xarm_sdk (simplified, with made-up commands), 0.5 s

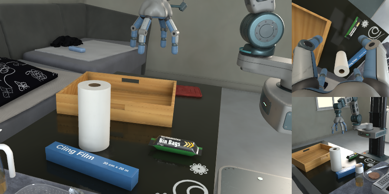R 556 6 366, -1 0 -100, 23 97 0, 142, tips 0 -81 158, 81 0 159, 0 81 159, -81 0 159. Camera 331 920 525, 23 -91 -35, -96 -27 7
arm.set_servo_cartesian([555.5, 5.9, 366.2, -179.7, -0.3, 166.6])
arm.set_gripper_position(754)
arm.move_thumb(0.0, -80.5, 158.4)
arm.move_index(80.8, 0.0, 159.0)
arm.move_middle(0.0, 80.7, 159.0)
arm.move_ring(-80.7, 0.0, 159.0)

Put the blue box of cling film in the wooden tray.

arm.set_servo_cartesian([599.3, 114.1, 326.0, -180.1, 0.2, 150.4])
arm.set_gripper_position(559)
arm.move_thumb(0.0, -60.5, 157.5)
arm.move_index(61.5, 0.0, 157.4)
arm.move_middle(0.0, 61.7, 157.4)
arm.move_ring(-61.5, 0.0, 157.4)
